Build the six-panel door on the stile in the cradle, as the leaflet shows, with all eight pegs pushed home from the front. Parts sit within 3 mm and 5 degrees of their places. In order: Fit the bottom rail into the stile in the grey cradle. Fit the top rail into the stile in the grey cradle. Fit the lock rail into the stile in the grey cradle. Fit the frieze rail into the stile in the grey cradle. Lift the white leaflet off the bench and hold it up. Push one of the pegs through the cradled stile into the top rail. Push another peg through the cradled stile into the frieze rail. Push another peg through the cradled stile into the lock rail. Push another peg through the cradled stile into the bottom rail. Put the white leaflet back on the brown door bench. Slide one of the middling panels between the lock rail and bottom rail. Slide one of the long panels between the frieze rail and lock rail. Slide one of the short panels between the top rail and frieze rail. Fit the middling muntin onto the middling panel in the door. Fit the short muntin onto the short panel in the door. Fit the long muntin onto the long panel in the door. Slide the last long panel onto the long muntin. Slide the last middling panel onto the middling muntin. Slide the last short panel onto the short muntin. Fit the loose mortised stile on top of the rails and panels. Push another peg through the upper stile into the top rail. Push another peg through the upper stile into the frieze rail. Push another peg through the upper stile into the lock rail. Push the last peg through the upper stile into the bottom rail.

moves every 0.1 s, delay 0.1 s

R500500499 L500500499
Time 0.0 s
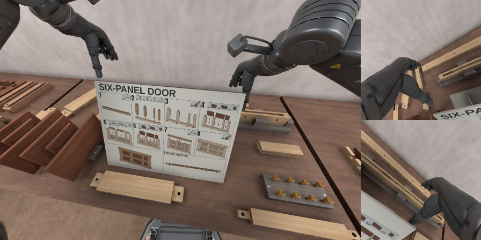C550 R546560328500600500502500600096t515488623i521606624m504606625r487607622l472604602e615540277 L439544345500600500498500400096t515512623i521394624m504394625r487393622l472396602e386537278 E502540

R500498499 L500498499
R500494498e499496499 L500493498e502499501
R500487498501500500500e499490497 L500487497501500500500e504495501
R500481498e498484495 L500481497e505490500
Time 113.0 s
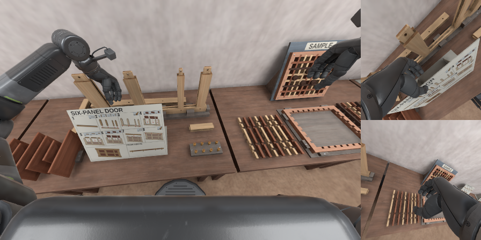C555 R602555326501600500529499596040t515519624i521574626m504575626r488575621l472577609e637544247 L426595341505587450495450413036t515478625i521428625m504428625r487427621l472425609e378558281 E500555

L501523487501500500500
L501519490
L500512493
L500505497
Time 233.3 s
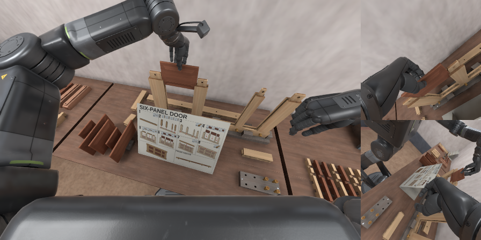C555 R587575291500600500400500506011t515529624i515565625m506544574r490540566l479539559e636538222 L499569364497600504464503407003t516464624i522445625m503447625r488447622l473449609e419538311 E500555

L499545500
L499545500e495521499
L499545499e497521499
L499545499e498521499
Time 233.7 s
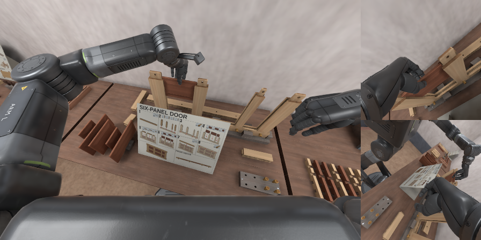C555 R587575291500600500400500506011t515529624i515565625m506544574r490540566l479539559e636538222 L499588364497600504465502407003t516464624i522445625m503447625r488447622l473449609e418547311 E500555

L499544500e500522499
L499545500500499500500e500525498
L499544500e502524498
L499544499e503522498
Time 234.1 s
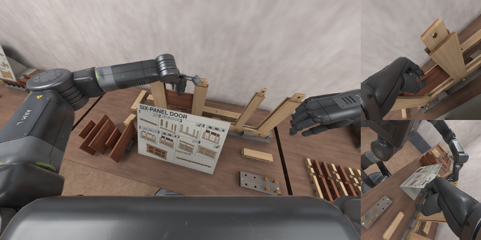C555 R587575291500600500400500506011t515529624i515565625m506544574r490540566l479539559e636538222 L499606364497600504465502406003t516464624i522445625m503447625r488447622l473449609e417557311 E500555

L499532499e501515498
L499519499
L499510500
L499507500
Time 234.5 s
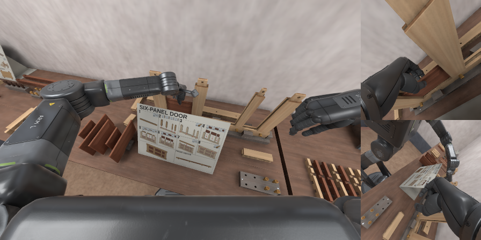C555 R587575291500600500400500506011t515529624i515565625m506544574r490540566l479539559e636538222 L499619364497600503465502406003t515464624i522445625m503447625r488447622l473449609e418563310 E500555

hold
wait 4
Lt499480493i498511495
hold
hold
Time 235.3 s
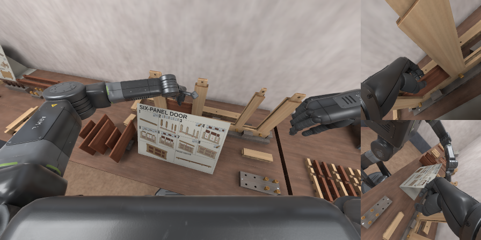C555 R587575291500600500400500506011t515529624i515565625m506544574r490540566l479539559e636538222 L499621364497600504465502406003t515464625i521445625m503447625r488447622l473449609e418564310 E500555

L499501500t500490497i500506498m501503498
Lt501500500i501500500m500501500r500501500
Lt500501500i501499500m500499500r500499500l500499500
L499501499t500501500i501498500m500498500r500498500l500498500
Lt500501500i500498500m500498500r500497500l500497500
Lt500502500i500497500m500497500r500496500l500496500
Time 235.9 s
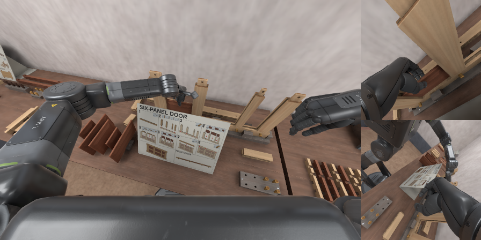C555 R587575291500600500400500506011t515529624i515565625m506544574r490540566l479539559e636538222 L499621364497600504465502406008t516467625i521443625m504445625r488446622l473447609e418564310 E500555

Lt499507499i500492500m500491500r500492499l500491500
Lt499507499i500491500m500489500r500491499l499488500
Lr500490500l500492500
Lt500502500l500492500
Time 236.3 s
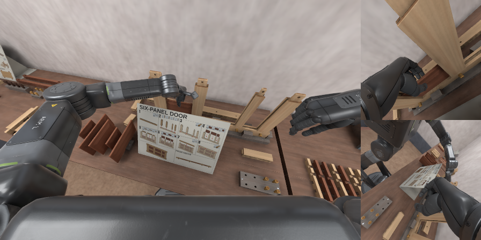C555 R587575291500600500400500506011t515529624i515565625m506544574r490540566l479539559e636538222 L499621364497600504465502406023t515473624i521435625m504435625r488437621l472437609e418565310 E500555

hold
Ll500496500
hold
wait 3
L499488500
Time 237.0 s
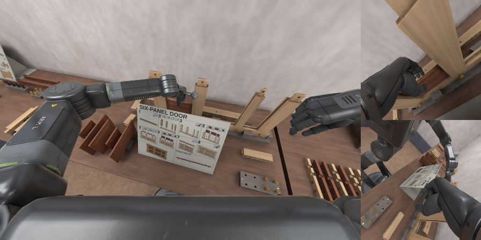C555 R587575291500600500400500506011t515529624i515565625m506544574r490540566l479539559e636538222 L499621364497600504465502406026t515474624i521433625m504433625r488432622l473430609e418565310 E500555

L499474500t500502500i500498500m500498500r500498500l500498500
L500460499499503499500
L500456496497506499500e496475502
L499457489494511499500e492474500
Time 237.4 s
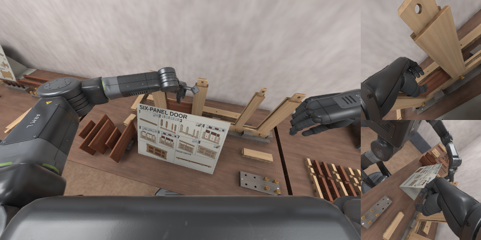C555 R587575291500600500400500506011t515529624i515565625m506544574r490540566l479539559e636538222 L499612364498600503464502407029t515475624i521431625m504431625r488431622l473429609e417560310 E500555

L497463483493515499500e487478497
L492471478492517498500
L487475476493518497500
L481479474494519497500
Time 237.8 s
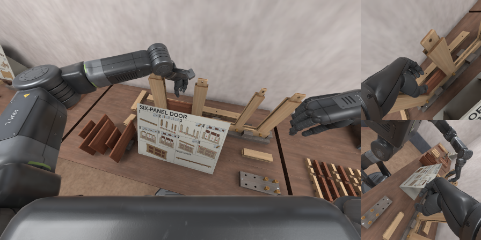C555 R587575291500600500400500506011t515529624i515565625m506544574r490540566l479539559e636538222 L499598359499600496450496414030t515476624i521431625m504431625r488430622l473428609e412552309 E500555

L476482474495519498500
L471486474496519498500
L467489474497519498500
L463492474498519498500
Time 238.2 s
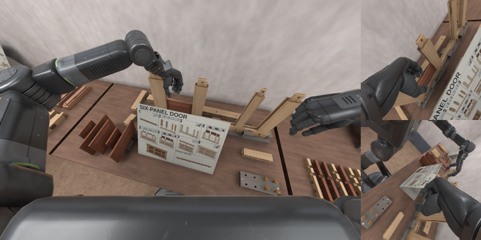C555 R587575291499600500400499506011t515529624i515565625m506544574r490540566l479539559e636538222 L490589347500599488427492433030t515476624i521431625m504431625r488430622l473428609e401550303 E500555

L461494475499519499500
L457497475499519499500
L455500476500519499500e469504470
L452503477501519499500e468502466
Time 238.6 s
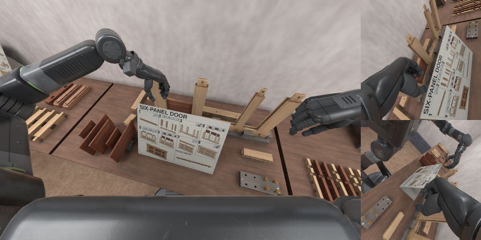C555 R587575291499600500400499506011t515529624i515565625m506544574r490540566l479539559e636538222 L477586337499599487413493452030t515476624i521431625m504431625r488430622l473428609e388552293 E500555

L451506477501520500500
L449510478502520501500
L449512479503519501500
L450517481503518501500
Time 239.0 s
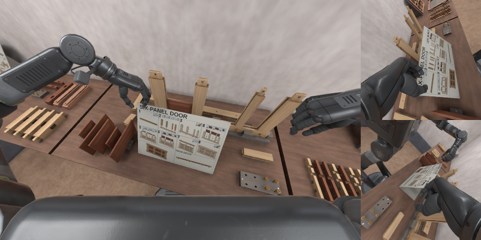C555 R587574291500600500400500506011t515529624i515565625m506544574r490540566l479539559e636538222 L457586327497599489403495478030t515476624i521431625m504431625r488430622l473428609e376553279 E500555

L451521483503518502500
L454527485503517502500
L458533487503516502500
L466541489503515502500
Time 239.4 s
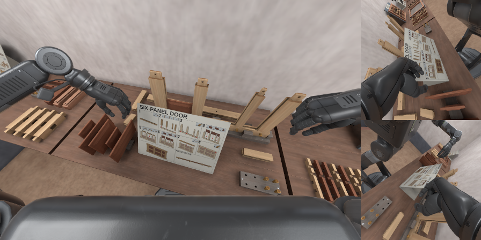C555 R587574291500600500400500506011t515529624i515565625m506544574r490540566l479539559e636538222 L435595319493600497400493505030t515476624i521431625m504431625r488430622l473428609e369555265 E500555

L476547492503513503500e496505487
L487550496502509502500e499506495
L495545499
L499529500
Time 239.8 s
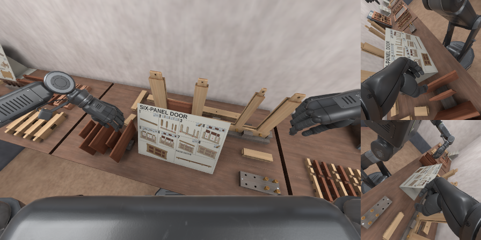C555 R587575291500600500400500506011t515529624i515565625m506544574r490540566l479539559e636538222 L424613316491600502403490523030t515476624i521431625m504431625r488430622l473428609e367558259 E500555

L500511500
hold
hold
hold
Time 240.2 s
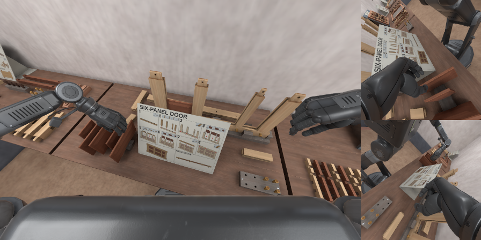C555 R587575291500600500400500506011t515529624i515565625m506544574r490540566l479539559e636538222 L424620316490600502403490523030t515476624i521431625m504431625r488430622l473428609e367559259 E500555

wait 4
L501501502
hold
L501501501
hold
hold
hold
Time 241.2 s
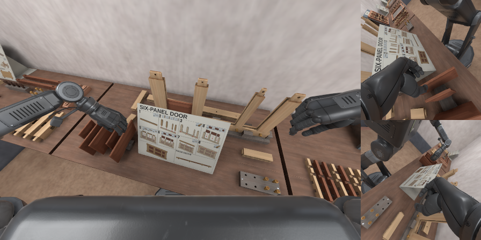C555 R587575291500600500400500506011t515529624i515565625m506544574r490540566l479539559e636538222 L424620316490600502403490523030t515476624i521431625m504431625r488430622l473428609e367559260 E500555

L499511500501501501500
L499522500
L499532500
L500535501
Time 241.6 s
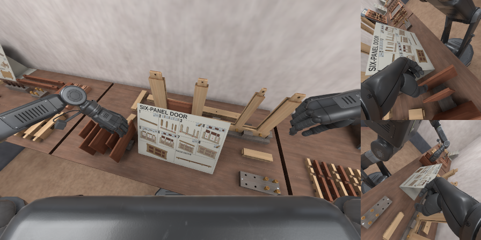C555 R587575291500600500400500506011t515529624i515565625m506544574r490540566l479539559e636538222 L424625316489599503404489524030t515476624i521431625m504431625r488430622l473428609e367560260 E500555

L500532500
L500523500
L500513500
L500506500
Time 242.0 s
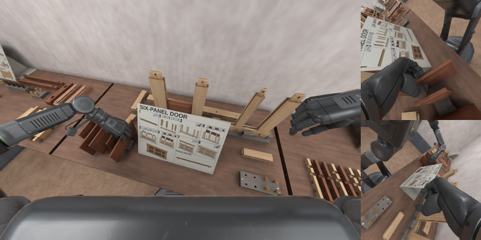C555 R587575291500600500400500506011t515529624i515565625m506544574r490540566l479539559e636538222 L424636316490599503404489524030t515476624i521431625m504431625r488430622l473428609e369565261 E500555

L500503500
hold
hold
Lt500497500i500503500m500502500r500503500l500503500
Lt500495500i500505500m500504500r500505500l500505500
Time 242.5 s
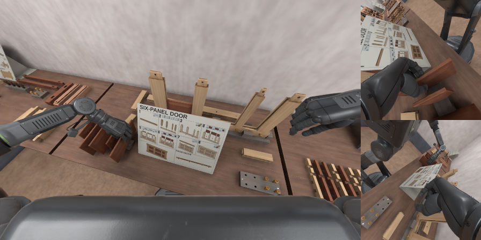C555 R587575291500600500400500506011t515529624i515565625m506544574r490540566l479539559e636538222 L424638316489599503404489524030t515476624i521431625m504431625r488430622l473428609e369565261 E500555

Lt500495500i500505500m500504500r500505500l500505500
Lt500496500i500505500m500505500r500505500l500505500
Lt500496500i500505500m500505500r500505500l500505500
Lt500496500i500505500m500505500r500505500l500505500
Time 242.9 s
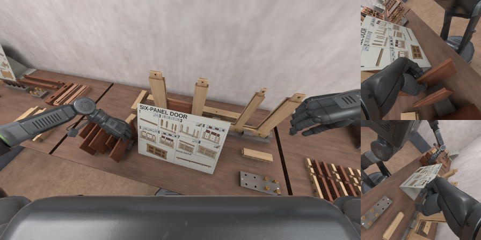C555 R587575291500600500400500506011t515529624i515565625m506544574r490540566l479539559e636538222 L424638316490599503404489524020t515471624i521437625m504435625r488436622l473434609e369565261 E500555

Lt500496500i500505500m500505500r500505500l500505500
Lt500496500i500506500m500505500r500505500l500505500
Lt500496500i500506500m500505500r500505500l500505500
Lt500501500i500500499m500505500r500505500l500505500
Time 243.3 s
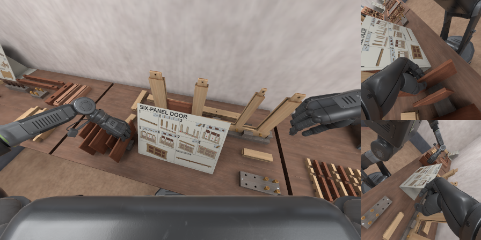C555 R587575291500600500400500506011t515529624i515565625m506544574r490540566l479539559e636538222 L424637316490599503404489524009t515467625i521443626m504442625r488443622l473441609e369565261 E500555

Lt500494498i500503498m501500499r500505500l500505500
Lt501485495i499506497m501501498
Lt502478492i499510497m500502498r500503499
Lt502478492i499511496m500504498r501504498
Lm500503499r501505498
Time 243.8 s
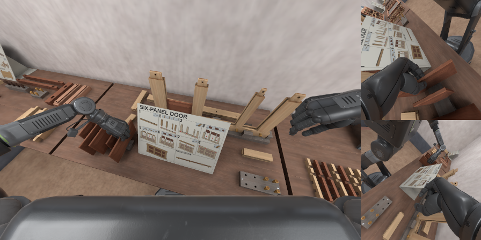C555 R587575291500600500400500506011t515529624i515565625m506544574r490540566l479539559e636538222 L424637316490599503404489524006t515466624i521445625m504444624r487446623l473447609e369565261 E500555

Lt502480493
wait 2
L500497500
L500492500
L500488500
L500485501
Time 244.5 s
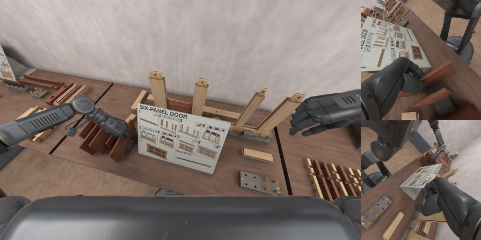C555 R587575291500600500400500506011t515529624i515565625m506544574r490540566l479539559e636538222 L424636316489599503404489524004t515465624i521445625m504445624r487446623l473447609e369565261 E500555

L500483501r501506497
L500482500
L500478500
L500475500
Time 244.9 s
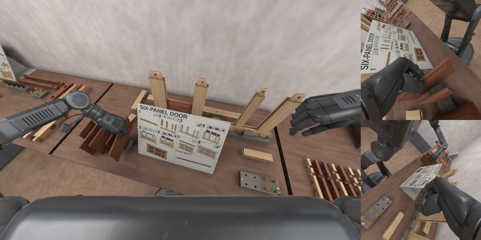C555 R587575291500600500400500506011t515529624i515565625m506544574r490540566l479539559e636538222 L424629316490599503404489524004t516464624i521445625m504445624r488448622l473447609e368563260 E500555

L500472500
L500470500t500482493i500512496m500501500r500502499e498488499
L500465501
L500461500
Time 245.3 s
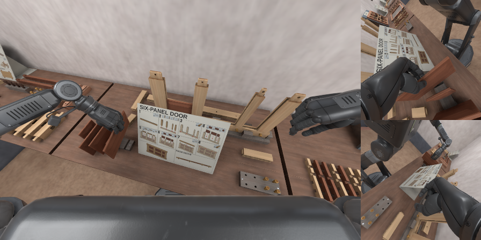C555 R587575291500600500400500506011t515529624i515565625m506544574r490540566l479539559e636538222 L424616316490599503404489524004t516464624i522445626m504445624r488448622l473447609e367559259 E500555

L501456500499499500500
L503450501499497500500
L511448504498491499500r501504498
L521450507497486498500
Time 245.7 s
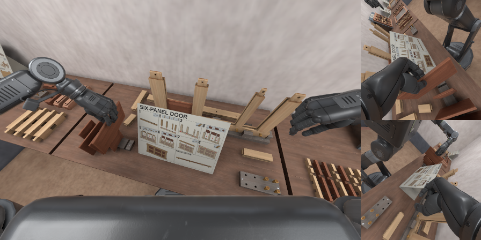C555 R587575291500600500400500506011t515529624i515565625m506544574r490540566l479539559e636538222 L425598316490599502403490521004t516464624i522445626m504445625r487447622l473447609e367555259 E500555

L530454510497483498500
L536459511497482499500e510490525
L541464512497482499500e513488529
L544466512498482499500e515486531
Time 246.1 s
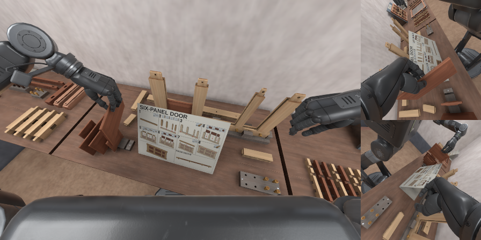C555 R587575291500600500400500506011t515529624i515565625m506544574r490540566l479539559e636538222 L436581319492600496400492501004t516464624i522445626m504445625r488447622l473447609e369552267 E500555

L546468513498483499500
L547470512498483499500
L548472513498483499500
L548474513499484500500
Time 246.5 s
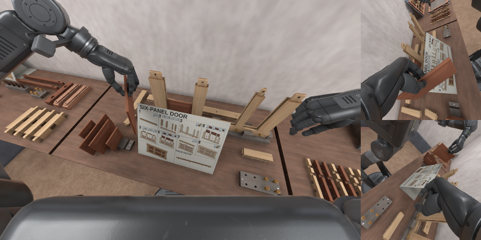C555 R587575291500600500400500506011t515529624i515565625m506544574r490540566l479539559e636538222 L457566325495599491404493474004t516464624i522445626m504445625r488447622l473447609e377546281 E500555

L549476513499484500500t499483494i498513495
L550477512500484500500e534475529
L550478512500485500500e537474527
L550478512500485500500e540474525
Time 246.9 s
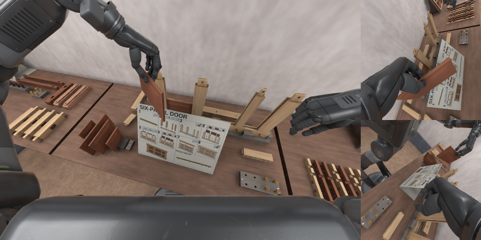C555 R587575291500600500400500506011t515529624i515565625m506544574r490540566l479539559e636538222 L477556330497599489412492453004t516464624i521445626m504445625r488447622l473447609e390538294 E500555

L551480513500485500500e542475522
L552481513501486500500e546473519
L552482512501486500500
L552483512501486501500
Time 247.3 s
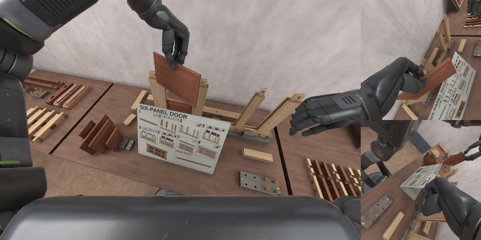C555 R587575291500600500400500506011t515529624i515565625m506544574r490540566l479539559e636538222 L498548336498599488423491437004t516464624i521445626m504445625r488447622l473447609e407527304 E500555

L552484512502486501500
L552485512503487500500
L553486512503487500500e556479500
L552488512503487501500t498483493i499513494m500501500e558480496
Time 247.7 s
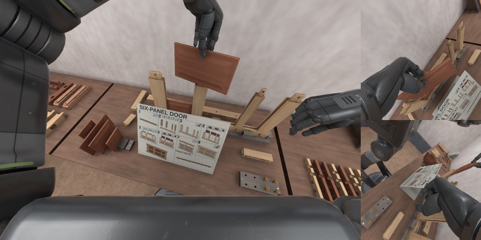C555 R587575291500600500400500506011t515529624i515565625m506544574r490540566l479539559e636538222 L518542341499599490435492424004t516464624i521445626m504445625r488447622l473447609e429518308 E500555

L554490511503487501500e562478490
L553492511504487500500e562480484
L554497511505486500500e566488481
L550503511505486500500e565499481
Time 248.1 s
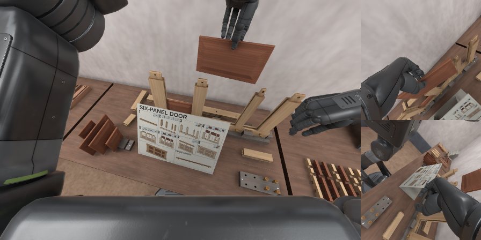C555 R587575291500600500400500506011t515529624i515565625m506544574r490540566l479539559e636538222 L540538346499600493450494413004t516464624i522446625m504445625r488447622l473447609e455509305 E500555

L535518507505489500500e544507489
L518530505504493500500e520515500
L505525503
L499510501
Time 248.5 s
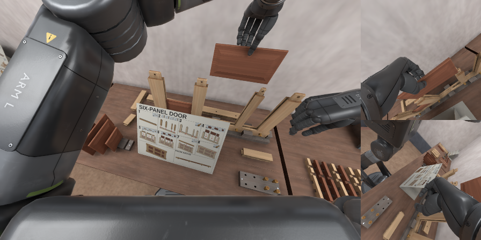C555 R586575291500600500400500506011t515529624i515565625m506544574r490540566l479539559e635538222 L556546350499600500465499406004t516464624i522446625m504445625r488447622l473447609e473511301 E500555

L498501499
hold
hold
hold
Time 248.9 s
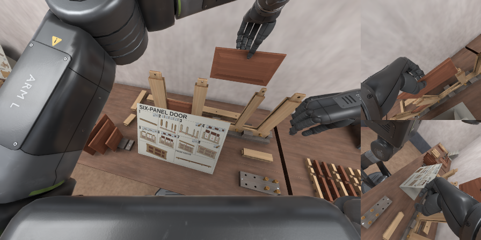C555 R586575291500600500400500506011t515529624i515565625m506544574r490540566l479539559e636538222 L556547350500600500465500406004t516464624i522446625m504445625r488447622l473447609e473513301 E500555

hold
hold
hold
hold
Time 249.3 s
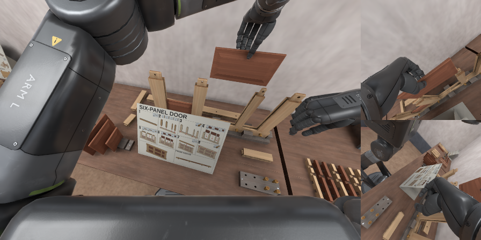C555 R586575291500600500400500506011t515529624i515565625m506544574r490540566l479539559e636538222 L556547350500600500465500406004t516464624i522446625m504445625r488447622l473447609e473513301 E500555

L497499499
L497499499500499500500
hold
hold
L499504500502498501500
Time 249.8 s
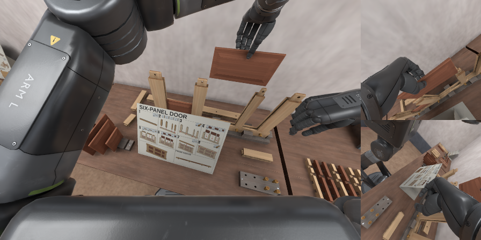C555 R586575291500600500400500506011t515529624i515565625m506544574r490540566l479539559e636538222 L556547349500600500466500406004t516464624i522446625m504445625r488447622l473447609e473512301 E500555

L499509501504496501500
L500514500504496501500
L499517500
L499518499
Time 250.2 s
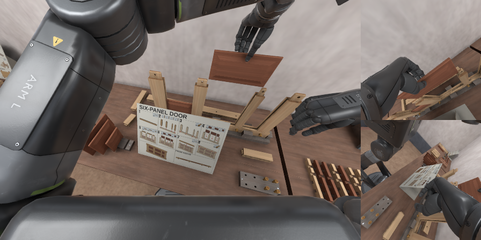C555 R586575291500600500400500506011t515529624i515565625m506544574r490540566l479539559e636538222 L556549350498600503469503405004t516464624i522446625m504445625r488447622l473447609e473513301 E500555

L498517500
L498510500
hold
hold
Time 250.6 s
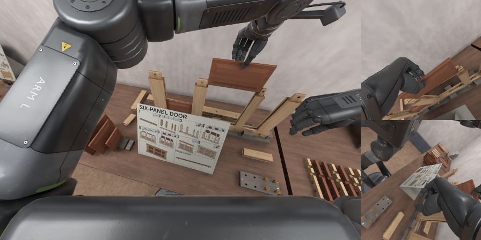C555 R586575291500600500400500506011t515529624i515565625m506544574r490540566l479539559e636538222 L556557350498600504470503405004t516464624i522446625m504445625r488447622l473447609e472516303 E500555

hold
hold
hold
Lt499483494i498513494m500500499
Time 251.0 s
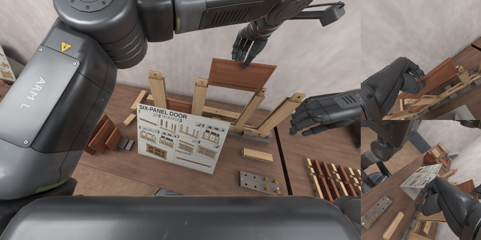C555 R586575291500600500400500506011t515529624i515565625m506544574r490540566l479539559e636538222 L556557350498600504470503405004t516464624i522446625m504445625r488447622l473447609e472516303 E500555

hold
hold
L498501500499500499500
L497503500499500498500t500483494m500503498
